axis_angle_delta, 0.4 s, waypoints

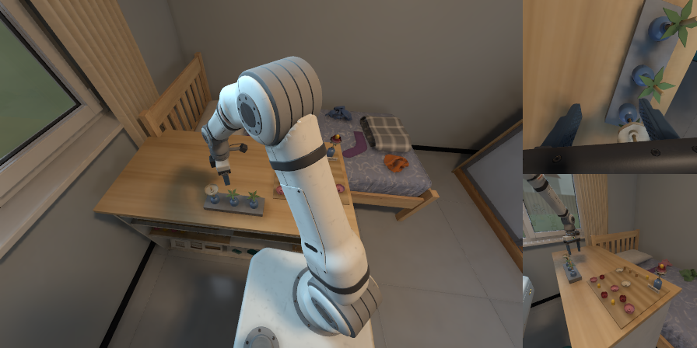R 424 390 155, 0 0 -100, -91 -42 0, 72. Base. Camera -3 163 757, 60 11 -79, 17 -98 0

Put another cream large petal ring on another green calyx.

position: 11.0 -9.4 -3.2; rotation: -0.08 -0.04 1.00 6.4
